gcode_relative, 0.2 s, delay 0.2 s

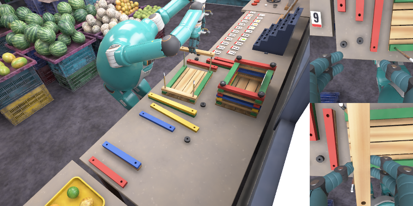R 429 84 987, 0 0 -100, -7 -100 0, 22, tips 0 -19 145, 12 20 146, -12 20 146. L 394 254 1020, 0 0 -100, -15 -99 0, 61, tips 0 40 145, 12 -39 147, -12 -39 147. Base. Camera 745 -940 1585, -39 61 -69, 89 45 -10

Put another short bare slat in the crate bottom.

T1 G91 G1 X1.0 Y9.3 Z-4.2 A0.4 B0.0 C0.0 S7.2
T2 G91 G1 X0.0 Y0.0 Z0.0 A0.0 B0.0 C0.0 S62.0
